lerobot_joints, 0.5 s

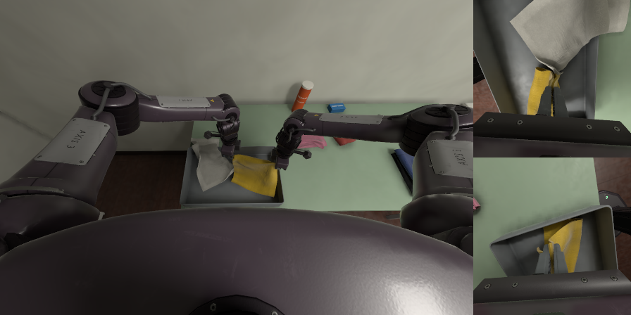R joints 77 39 -111 93 -63 -11 66, 433 -194 173, -4 -2 -100, -98 21 3, 5. L joints 81 11 -112 75 -65 0 53, 476 25 198, -5 -2 -100, 98 -21 -4, 3. Torso joints 940. Base. Head 0 62. Camera 122 -2 852, 47 0 -89, 0 -100 0
{"right_j1.pos": 76.8, "right_j2.pos": 38.9, "right_j3.pos": -111.4, "right_j4.pos": 93.0, "right_j5.pos": -63.0, "right_j6.pos": -10.9, "right_j7.pos": 65.5, "right_grip.pos": 5, "left_j1.pos": 80.6, "left_j2.pos": 10.6, "left_j3.pos": -111.8, "left_j4.pos": 74.8, "left_j5.pos": -64.7, "left_j6.pos": -0.1, "left_j7.pos": 53.3, "left_grip.pos": 3, "t1.pos": 940.1, "forward.pos": 0.0, "left.pos": 0.0, "turn_left.pos": 0.0, "pan.pos": 0.0, "tilt.pos": 62.0}

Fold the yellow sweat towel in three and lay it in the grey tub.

{"right_j1.pos": 74.5, "right_j2.pos": 34.4, "right_j3.pos": -111.6, "right_j4.pos": 82.0, "right_j5.pos": -61.5, "right_j6.pos": -6.8, "right_j7.pos": 60.1, "right_grip.pos": 1, "left_j1.pos": 78.0, "left_j2.pos": 4.7, "left_j3.pos": -113.6, "left_j4.pos": 61.4, "left_j5.pos": -63.5, "left_j6.pos": 4.5, "left_j7.pos": 47.5, "left_grip.pos": 0, "t1.pos": 940.5, "forward.pos": 0.1, "left.pos": 0.0, "turn_left.pos": 0.0, "pan.pos": 0.0, "tilt.pos": 62.0}
